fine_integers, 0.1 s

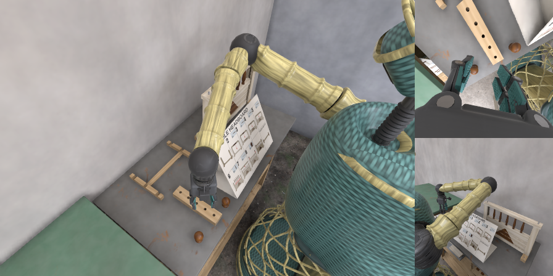R 398 305 187, 0 -1 -100, -71 -70 0, 53. Base. Camera 163 591 919, 42 -53 -74, -78 -63 2
39765,30485,18697,28933,-12131,85,5276,0,0,0

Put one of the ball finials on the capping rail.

38047,34218,15005,29317,-11316,113,5276,3,6,0
